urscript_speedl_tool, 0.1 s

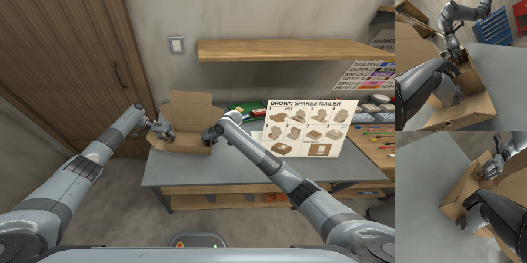R 71 586 443, 16 97 18, -98 14 13, 4, tips 16 37 122, 24 57 123, 6 57 123, -14 43 54. L -150 589 462, 38 91 -15, -92 38 -3, 0, tips 15 -39 104, 25 -57 110, 6 -45 63, -14 -43 55. Base. Head 0 48. Camera 1423, 0 74 67, 100 0 0

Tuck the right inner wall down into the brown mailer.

speedl(in_tool([0.010, 0.006, 0.031, 0.00, 0.00, 0.00]), a=5) # right
rq_move(254) # right
set_thumb([-0.004, -0.032, 0.020]) # right
set_index([0.005, 0.016, 0.010]) # right
set_middle([0.000, 0.015, 0.015]) # right
set_ring([0.000, 0.000, 0.000]) # right
speedl(in_tool([0.001, 0.004, -0.002, 0.00, 0.00, 0.00]), a=5) # left
rq_move(255) # left
set_thumb([0.000, 0.000, 0.000]) # left
set_index([0.000, 0.000, 0.000]) # left
set_middle([0.000, 0.000, 0.000]) # left
set_ring([0.000, 0.000, 0.000]) # left
set_base([0.000, 0.000, -0.01])
set_head([0.00, 0.00])
